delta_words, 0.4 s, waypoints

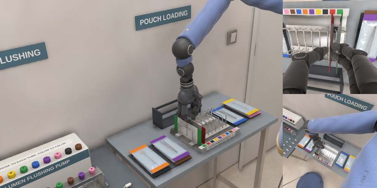R 192 733 1213, 11 99 7, -83 13 -54, 5, tips 0 -15 177, 15 13 178, -15 13 178. Base. Camera 859, -3 44 90, 100 6 0

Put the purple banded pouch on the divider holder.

R left 1 up 17 near 1 tipnear 1 ccw 3 open 34t500479499i500521500m500521500 B500500500
